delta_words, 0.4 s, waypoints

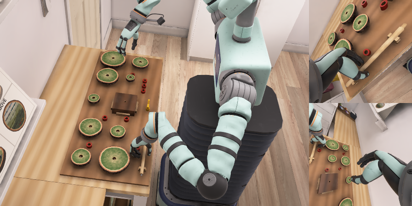R -24 751 993, 0 100 0, -70 0 -71, 38, tips 13 14 104, 20 64 106, 5 65 105. L 64 1050 727, 32 94 -10, 94 -33 -8, 27, tips 13 -19 104, 18 -58 105, 4 -59 105. Base. Camera 1083, 7 72 69, 99 -10 0

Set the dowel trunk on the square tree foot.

R right 0 open 1t500500500i500500500m500500500 L down 2 tipaway 0 close 10t500496500i500506500m500506500 B500500500
